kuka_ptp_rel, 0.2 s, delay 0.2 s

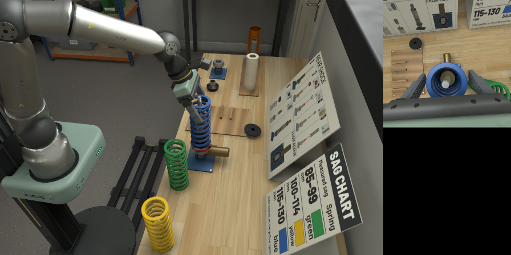R joints 26 14 53 110 -32 42 -135, 536 147 231, 41 0 -91, -1 -100 -1, 91. Torso joints 459. Camera 667 -542 800, -17 72 -68, 98 19 -4

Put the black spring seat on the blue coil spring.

PTP_REL {A1 -0.34, A2 0.80, A3 -0.22, A4 -1.35, A5 -0.31, A6 0.85, A7 -0.26}
